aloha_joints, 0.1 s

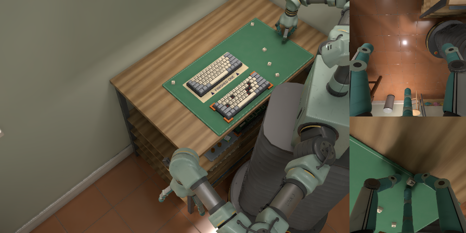R joints 86 106 -107 97 -115 82 -8, 217 -645 27, 0 0 -100, -91 42 0, 32, tips 0 -24 147, 21 12 146, -21 12 147. L joints 119 74 -104 107 -123 126 -101, 402 432 245, 0 0 -100, 0 -100 0, 142, tips 0 82 147, 71 -41 147, -71 -41 147. Torso joints 343. Base. Camera 257 825 1386, 21 -50 -84, -94 -34 -4
[2.078, 1.286, -1.815, 1.872, -2.138, 2.196, -1.756, 1.00, 0.000, 0.082, 0.147, 0.071, -0.041, 0.147, -0.071, -0.041, 0.147, 1.494, 1.857, -1.862, 1.701, -2.009, 1.433, -0.137, 0.23, 0.000, -0.024, 0.147, 0.021, 0.012, 0.146, -0.021, 0.012, 0.147, 0.343, 0.000, 0.000, 0.000]

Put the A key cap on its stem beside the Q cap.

[2.078, 1.286, -1.815, 1.872, -2.138, 2.196, -1.756, 1.00, 0.000, 0.082, 0.147, 0.071, -0.041, 0.147, -0.071, -0.041, 0.147, 1.494, 1.851, -1.885, 1.695, -1.999, 1.404, -0.126, 0.17, 0.000, -0.019, 0.147, 0.017, 0.010, 0.146, -0.016, 0.009, 0.147, 0.343, 0.000, 0.000, 0.000]
